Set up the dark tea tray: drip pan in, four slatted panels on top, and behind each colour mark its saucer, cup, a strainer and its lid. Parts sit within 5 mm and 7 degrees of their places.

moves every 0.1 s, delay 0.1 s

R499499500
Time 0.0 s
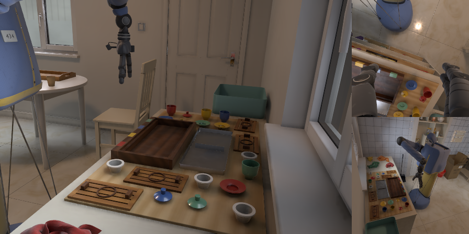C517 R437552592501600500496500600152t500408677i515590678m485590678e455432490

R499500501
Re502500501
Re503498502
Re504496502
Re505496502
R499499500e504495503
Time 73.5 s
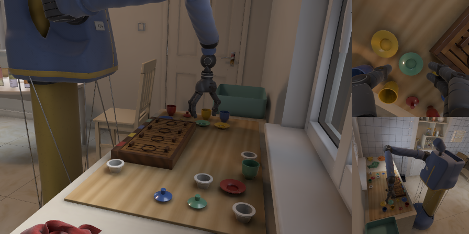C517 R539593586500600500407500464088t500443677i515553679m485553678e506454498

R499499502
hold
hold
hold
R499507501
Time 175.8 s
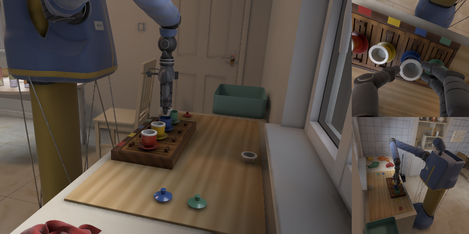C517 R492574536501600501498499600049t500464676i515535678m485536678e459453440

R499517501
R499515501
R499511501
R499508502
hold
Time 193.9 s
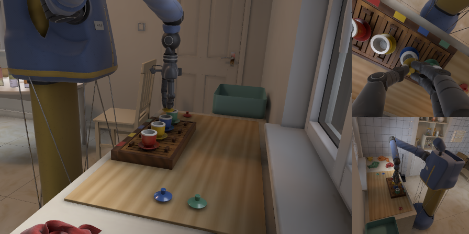C517 R493570532501600501481499598002t500486677i515510678m485512679e452446436

R483500454e446510467
R486503461e454511474
R489505470
R494504484
hold
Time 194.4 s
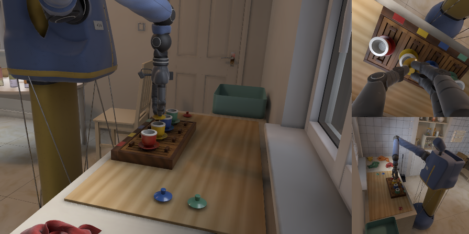C517 R485572511501600501481499598002t500486677i515510678m485512679e432451424

hold
hold
R499498501
hold
hold
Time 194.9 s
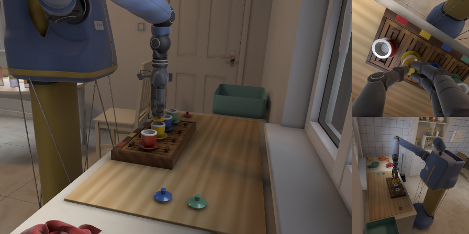C517 R485572510501600500481500598002t500486677i515510678m485512679e432451424

hold
hold
hold
R499505502
R500511502
R500511501
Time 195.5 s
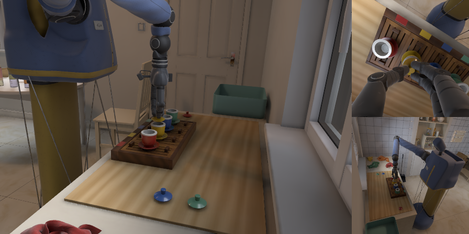C517 R485573511501600500481500598002t500486677i515510678m485512679e432452425

R500507501
R499503501
hold
hold
R499499502
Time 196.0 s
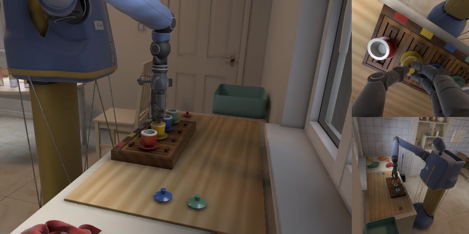C517 R486577510501600500481500598002t500486677i515510678m485512679e433454425

Rt500501499i500500499m500499499
Rt500495500i500506500m500505500
Rt500491500i500510500m500509500
Rt500491500i500510500m500509500
Rt500495500i500507500m500507500
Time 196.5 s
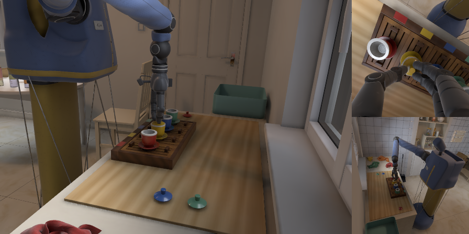C517 R486577511501600500481500598015t500480677i515517678m485517678e434454425

Ri500503500m500503500
hold
R500497501
R500487499
R502477493e485489496
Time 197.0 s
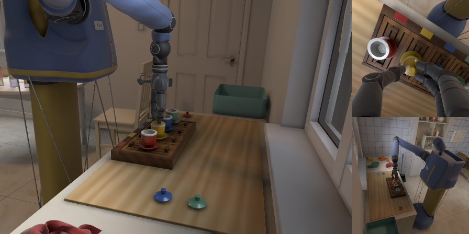C517 R486576510501600500481500598022t500477677i515522678m485522678e433454425

R507479478
R513488462
R517497451
R518504448e471509489
R518507449e477508492
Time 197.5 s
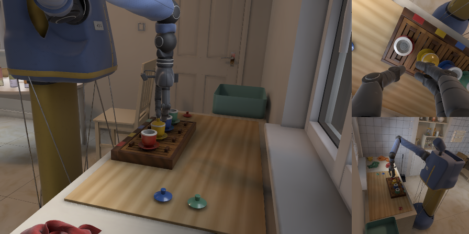C517 R492570492500600501481499598022t500477677i515522678m485522678e421453420

R519508450e481510493
R518509450e482510493
R518510449e488507496
R518510449498500499500e492508497
R518510449e493507497
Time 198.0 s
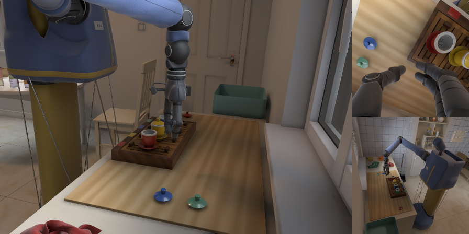C517 R503576461500600501481499598022t500477677i515522678m485522678e410457416

R518510449e496505498
R518510449e502504500
R518510449e506503501
R519510450e510504502
R519511450e513504503
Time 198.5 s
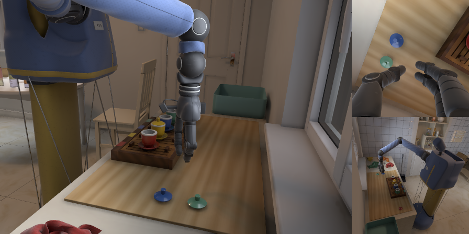C517 R513582433500600500481500598022t500477677i515522678m485522678e412459417

R517513452e513504503
R514513460
R511512471
R506507485
hold
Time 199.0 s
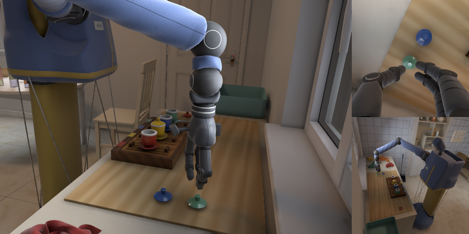C517 R519589414500600500481500598022t500477677i515522678m485522678e418461418

R500498501499500499500
hold
hold
hold
hold
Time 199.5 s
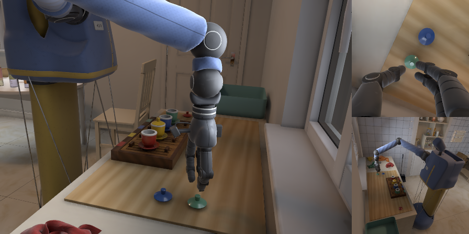C517 R520589413501600499481501598022t500477677i515522678m485522678e418461418

R500507502
R500515502e505518500
R499520502e505519500
R498521501
R499516501
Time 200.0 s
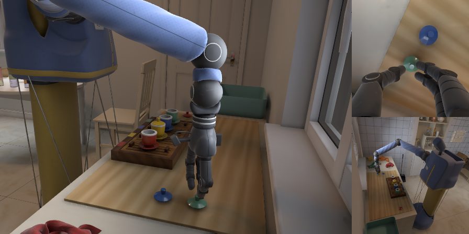C517 R520598414501600499481501598022t500477677i515522678m485522678e420467418

R499511501
R499504501
R499500501
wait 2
Rt500506500i500495500m500494500
hold
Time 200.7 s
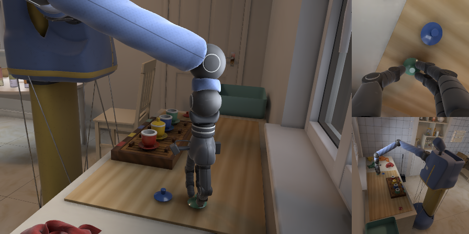C517 R520601414501600499481501598022t500477677i515521678m485522678e420468418

Rt500506500i500495500m500494500
Rt500506500i500495500m500494500
Rt500505500i500495500m500494500
Rt500506500i500495500m500494500
Rt500501500i500498500m500494500
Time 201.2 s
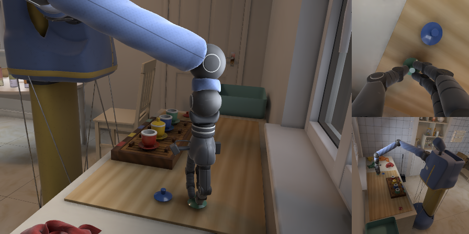C517 R520601414501600499481501598005t500486677i515514678m485513679e420468418

Rt500503499i500498499m500498499
Rt500503498i500497498
Rt500506498i500495498m500497498
hold
Ri500496499
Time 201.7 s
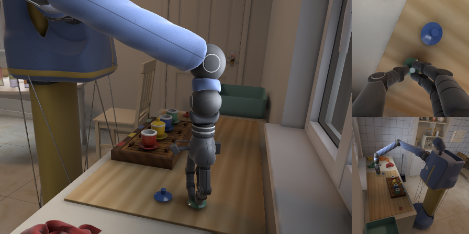C517 R520601414501600499481501598003t500487677i515513678m485511679e420468418

R499493502
R499485502
R498474506
R497465513
R496461524e494488499
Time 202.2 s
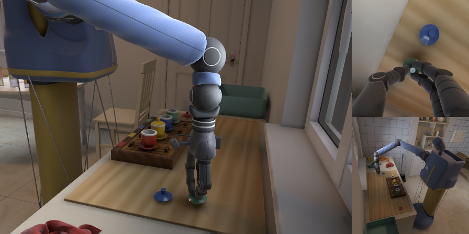C517 R520594415501600499481501598002t500488677i515514679m485511678e417465417

R495463535e496487500
R494470544e497491500
R492478550e499496500
R491485553e503496501
R491490555e507497502
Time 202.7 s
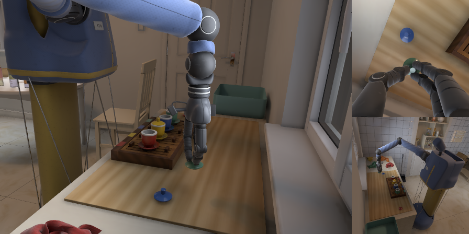C517 R517579433502600499481502598002t500488677i515514679m485511678e414461417

R492493555e510497503
R491495555e513499504
R491495555e515498505
R491495555e516498505
R491494555e518499506
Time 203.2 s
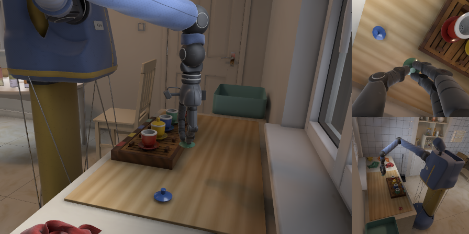C517 R513576462502600499481502598002t500488677i515514679m485511678e419459419

R491494555e520497507
R492495555e522496508
R492495555e525495510
R491495555e528497512
R491495555e530496514
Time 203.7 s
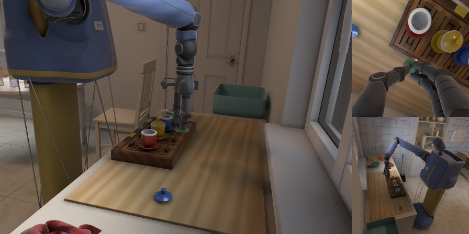C517 R508574494502600499481501598002t500488677i515514679m485511678e435455425

R491495554e530496515
R492495554e532497517
R492495555e535497520
R491495555e535496521
R491495555e537487527
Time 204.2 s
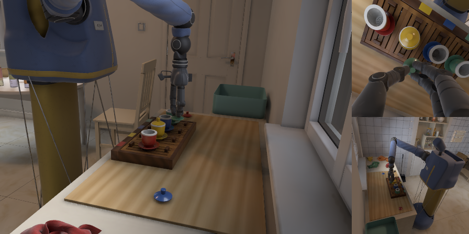C517 R504572523502600499481501598002t500488677i515514679m485511678e455452437

R491495554e538479532
R492495554501500501500e537484533
R492497553e536494534
R492500547501500500500e532501532
R493504539e526505526
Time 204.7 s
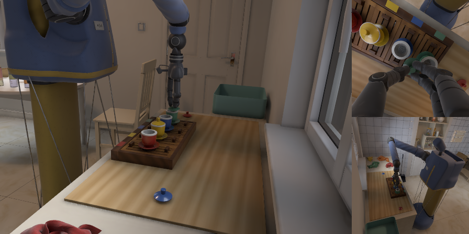C517 R500571552501600500481501598002t500488677i515514679m485511678e477445458

R495504526e516506516
R498501512
hold
hold
hold
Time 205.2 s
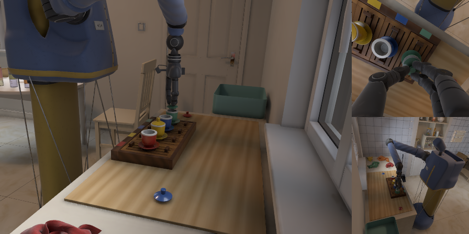C517 R499573561501600500482500598002t500488677i515514679m485511678e482446463

hold
R499505501
R498510500500500501500
R498511500
R499507500
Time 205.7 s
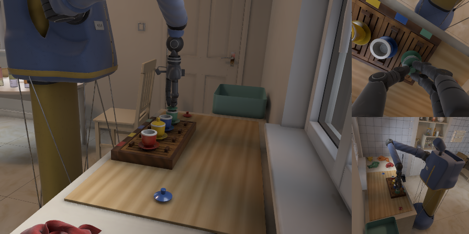C517 R498575560500600501481500598002t500488677i515514679m485511678e483448463

R499503501
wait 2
Rt500502499i500497499m500499499
Rt500499500i500499500m500499500
Rt500498500i500502500m500502500
Rt500497500i500503500m500503500
Rt500497500i500505500m500505500
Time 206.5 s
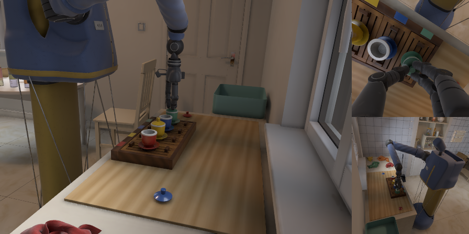C517 R498577560500600501482499598005t500486677i515514678m485512678e483450462

Rt500492500i500508500m500509500
Rt500492500i500508500m500509500
Ri500503500m500506500
hold
hold
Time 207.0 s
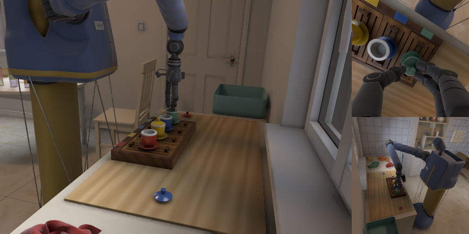C517 R498577560500600501482499598023t500477677i515523678m485522678e483450462

R500492503
R500481505
R504478516e505485511
R511487535e520489528
R516500549e532500544
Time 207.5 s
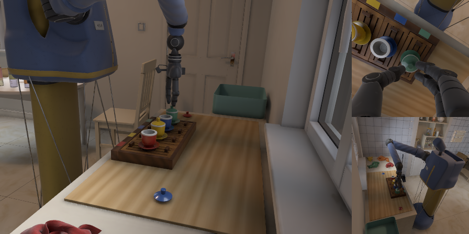C517 R500571565501600501481499598023t500477677i515522678m485522678e487444469

R517509554e534508547
R517513553500500499500
R516515552
R516516551
R516517552e524517550
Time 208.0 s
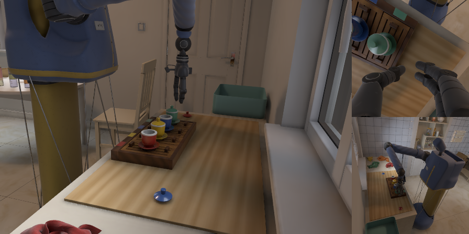C517 R509576590500600500482500598023t500477677i515522678m485522678e502449491

R516518552e521515549
R516519551
R514519545
R511518536
R507514524
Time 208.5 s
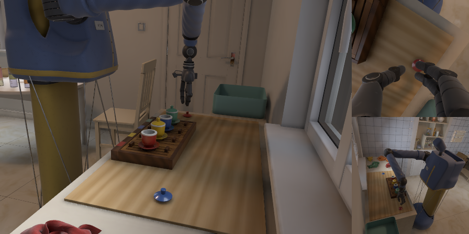C517 R517587616500600500482500598023t500477677i515522678m485522678e513458518

R502507511
hold
hold
hold
hold
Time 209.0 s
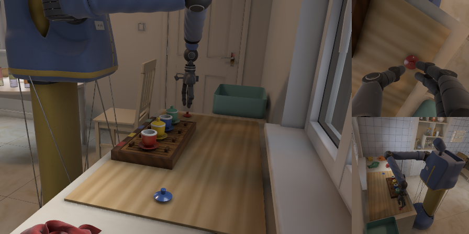C517 R519590622501600500482500598023t500477677i515522678m485522678e515462524

R500511501
R500523501e502514505
R499526501e502515505
R500520501500499499500e501514503
R499512500e500511500
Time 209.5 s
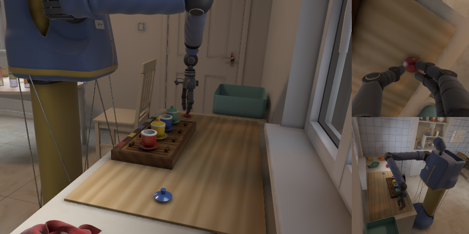C517 R520599623501600500481500598023t500477677i515522678m485522678e516467526

Re500505499
hold
hold
hold
hold
